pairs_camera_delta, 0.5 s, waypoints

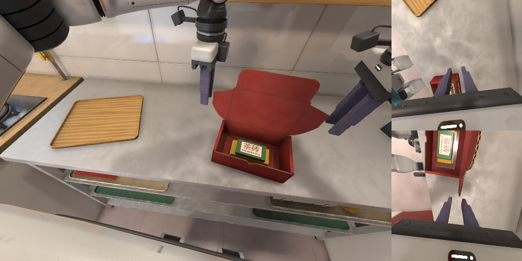R 367 -15 389, 0 64 77, 33 -72 61, 30. L 33 -107 466, 0 65 76, 34 -72 61, 30. Base. Head 12 50. Camera 435, 0 -64 -77

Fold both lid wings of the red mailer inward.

R: position x=-32 y=-8 z=+8 grip=-4 | L: position x=+26 y=+6 z=-5 rotation rx=+0.2 ry=+0.0 rz=+0.0 grip=-4 | base forward=+0 left=+0 turn_left=+0.0
